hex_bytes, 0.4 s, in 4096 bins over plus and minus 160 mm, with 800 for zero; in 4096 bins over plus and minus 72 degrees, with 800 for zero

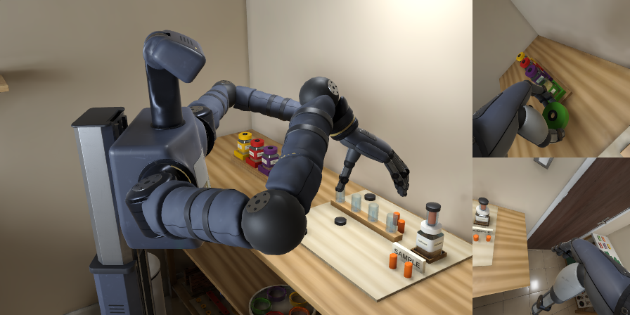R 244 468 932, 0 100 0, 100 0 -9, 96, tips 15 -12 123, 21 106 124, 4 106 125, -13 107 122, -28 104 102. L 198 712 1634, 0 100 0, 26 0 -96, 47, tips 16 -14 125, 24 -76 126, 6 -76 125, -10 -43 56, -22 -42 51. Base. Camera 857, -2 39 92, 100 5 0

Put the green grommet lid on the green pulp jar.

80080080080080080000080080080080080080080080080080080080080080080072831E75E805800787AA3800800800800800800800800800800800800800800800800800800
